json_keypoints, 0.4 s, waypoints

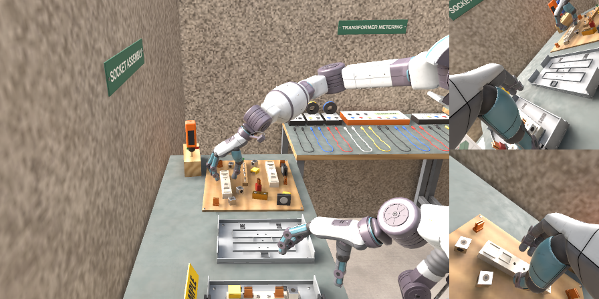R 814 -200 911, 4 0 -100, 99 16 4, 46, tips 21 25 153, 34 91 154, 9 91 154. L 557 346 971, 31 -4 -95, -84 45 -30, 119, tips 21 14 152, 30 -130 154, 6 -130 154. Base. Camera 698 1068 1592, 9 -91 -41, -100 -9 -1
{"right": {"points": [809.0, -200.6, 1030.5, 781.7, -205.4, 909.1, 846.8, -194.7, 912.0], "thumb": [21.3, 24.7, 153.2], "index": [33.6, 90.9, 154.5], "middle": [8.9, 91.3, 154.2]}, "left": {"points": [519.2, 350.0, 1084.7, 498.4, 376.8, 950.2, 615.6, 314.4, 991.5], "thumb": [21.5, 13.6, 151.9], "index": [29.9, -129.6, 153.6], "middle": [5.8, -130.2, 154.5]}, "base": [0.0, 0.0, 0.000]}

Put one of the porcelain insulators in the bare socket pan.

{"right": {"points": [808.7, -201.3, 1001.9, 781.7, -205.9, 880.5, 846.6, -195.4, 883.6], "thumb": [21.7, 25.1, 153.1], "index": [34.1, 91.5, 154.7], "middle": [8.6, 91.2, 154.9]}, "left": {"points": [518.9, 350.1, 1084.7, 498.1, 376.9, 950.2, 615.3, 314.5, 991.5], "middle": [5.8, -130.1, 154.5]}, "base": [0.1, -0.1, 0.000]}
